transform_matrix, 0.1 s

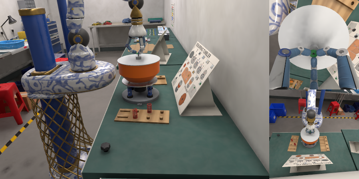R 377 -13 250, 0 0 -100, 99 -10 0, 17, tips 0 -18 133, 14 7 132, -15 8 132. Base. Camera 449 -1065 506, -9 91 -40, 100 7 -6
matrix: 0.105 0.995 0.001 0.377 0.995 -0.105 0.002 -0.013 0.003 0.000 -1.000 0.250; gripper: 0.017; thumb: 0.000 -0.018 0.133; index: 0.014 0.007 0.132; middle: -0.015 0.008 0.132
base: 0.000 0.000 0.000

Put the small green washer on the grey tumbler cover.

matrix: 0.104 0.995 0.001 0.377 0.995 -0.104 0.002 -0.013 0.002 0.001 -1.000 0.244; gripper: 0.003; thumb: 0.000 -0.014 0.130; index: 0.010 0.005 0.130; middle: -0.011 0.005 0.130
